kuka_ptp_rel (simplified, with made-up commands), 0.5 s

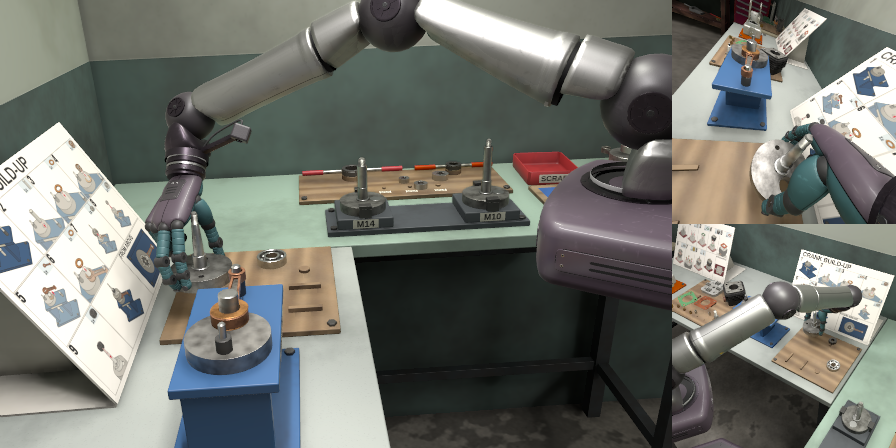R joints -6 73 21 44 19 75 -87, 609 254 74, -25 -4 -97, -17 99 0, 85, tips 15 -2 124, 23 98 125, 6 98 125, -10 43 56, -22 42 51. Torso joints 710. Base. Camera -17 837 491, 50 -77 -40, -84 -53 -4

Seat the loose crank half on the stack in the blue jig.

PTP_REL {A1 -2.66, A2 -15.34, A3 0.74, A4 16.64, A5 4.15, A6 -7.13, A7 7.13}
GRIP(70.9)
